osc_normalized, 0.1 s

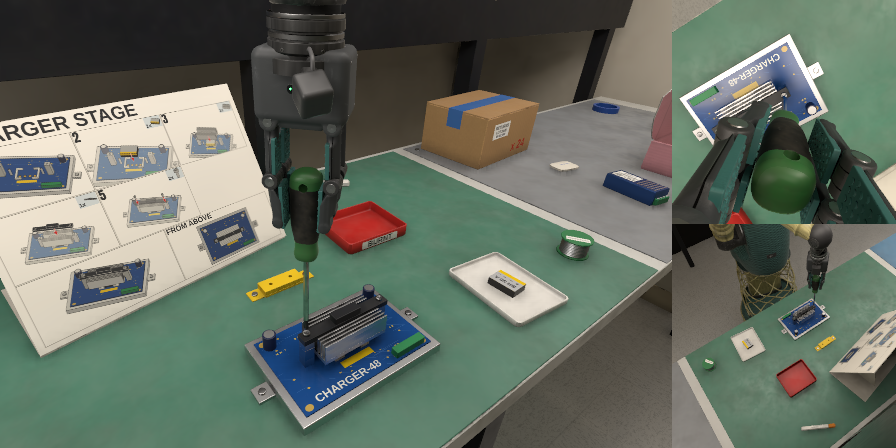R 697 42 242, 0 1 -100, 53 85 1, 31. Base. Camera 341 162 440, 79 -34 -51, -38 -92 3

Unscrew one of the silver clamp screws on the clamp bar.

[-0.001, 0.000, -0.003, -0.008, 0.007, -0.347, 1.00, 0.000, 0.000, 0.000]
